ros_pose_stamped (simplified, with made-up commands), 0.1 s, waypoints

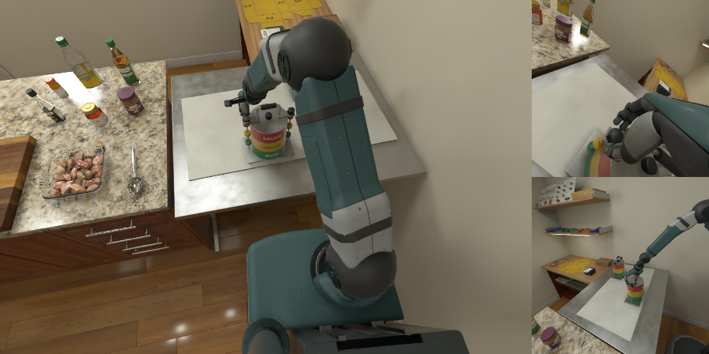R 628 198 233, -15 6 -99, 98 15 -14, 34, tips 15 22 124, 24 71 126, 6 71 125. Base. Head -4 62. Camera 4 168 934, 46 -3 -88, -7 -100 0
pose: {position: {x: 0.6284, y: 0.1976, z: 0.2325}, orientation: {x: -0.650, y: -0.756, z: 0.025, w: 0.079}}
gripper: {position: 0.0339}
thumb: {thumb_x: 0.0152, thumb_y: 0.0221, thumb_z: 0.1241}
index: {index_x: 0.0238, index_y: 0.0710, index_z: 0.1256}
middle: {middle_x: 0.0063, middle_y: 0.0711, middle_z: 0.1249}
base: {forward: 0.0000, left: 0.0000, turn_left: 0.000}
head: {pan: -0.074, tilt: 1.086}

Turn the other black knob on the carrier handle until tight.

pose: {position: {x: 0.6262, y: 0.1983, z: 0.2328}, orientation: {x: -0.488, y: -0.867, z: 0.094, w: -0.020}}
gripper: {position: 0.0338}
thumb: {thumb_x: 0.0153, thumb_y: 0.0219, thumb_z: 0.1239}
index: {index_x: 0.0238, index_y: 0.0709, index_z: 0.1257}
middle: {middle_x: 0.0063, middle_y: 0.0706, middle_z: 0.1248}
head: {pan: -0.061, tilt: 1.072}
